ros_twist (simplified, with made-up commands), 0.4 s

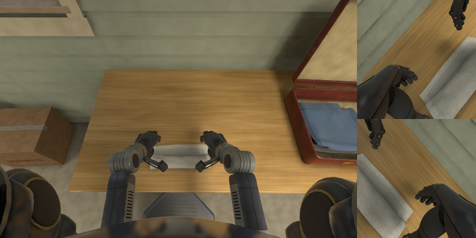R 336 -117 889, 2 0 -100, 95 32 2, 81, tips 15 -1 124, 21 94 126, 4 95 125, -13 96 122, -28 96 107. L 332 110 889, 2 0 -100, -96 27 -2, 81, tips 15 1 124, 21 -95 126, 4 -95 125, -13 -96 122, -27 -95 107. Base. Head 1 60. Camera 98 1 1560, 50 1 -87, 2 -100 0

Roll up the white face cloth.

right_twist: {linear: {x: -0.041, y: 0.019, z: -0.038}, angular: {x: 0.00, y: 0.00, z: 0.01}}
right_gripper: {position: 0.084}
right_thumb: {thumb_x: 0.002, thumb_y: -0.002, thumb_z: 0.000}
right_index: {index_x: 0.000, index_y: 0.004, index_z: 0.000}
right_middle: {middle_x: 0.000, middle_y: 0.002, middle_z: 0.000}
right_ring: {ring_x: 0.000, ring_y: 0.003, ring_z: 0.000}
right_little: {little_x: 0.001, little_y: 0.002, little_z: -0.003}
left_twist: {linear: {x: -0.040, y: -0.026, z: -0.038}, angular: {x: 0.00, y: 0.00, z: -0.01}}
left_gripper: {position: 0.084}
left_thumb: {thumb_x: 0.000, thumb_y: 0.003, thumb_z: 0.000}
left_index: {index_x: 0.000, index_y: -0.004, index_z: 0.000}
left_middle: {middle_x: 0.000, middle_y: -0.005, middle_z: 0.000}
left_ring: {ring_x: 0.000, ring_y: -0.003, ring_z: 0.000}
left_little: {little_x: 0.000, little_y: 0.000, little_z: 0.000}
cmd_vel: {linear: {x: 0.000, y: 0.000}, angular: {z: 0.000}}
head: {pan: 0.00, tilt: 0.00}
